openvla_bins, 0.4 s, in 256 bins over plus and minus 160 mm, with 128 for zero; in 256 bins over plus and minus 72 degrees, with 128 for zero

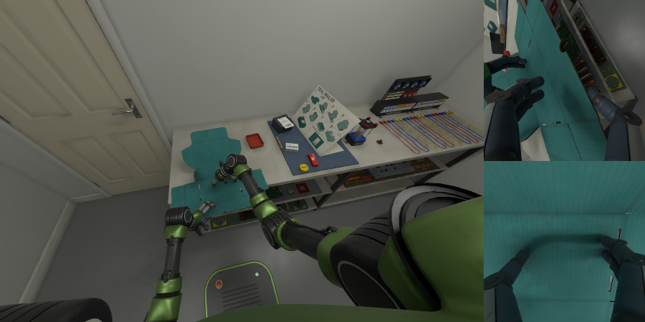R -102 127 948, -5 46 89, 94 -29 20, 110, tips 0 -64 145, 12 62 147, -12 65 146. L -164 262 838, 46 -8 88, -31 92 25, 62, tips 0 40 146, 12 -38 146, -12 -39 146. Base. Head -12 52. Camera 843, 0 -62 -79

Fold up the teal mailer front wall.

128 128 128 128 128 128 219 128 128 128 128 128 128 128 128 128 123 88 115 127 122 124 103 128 127 128 128 128 128 128 128 128 128 128 128 128 128
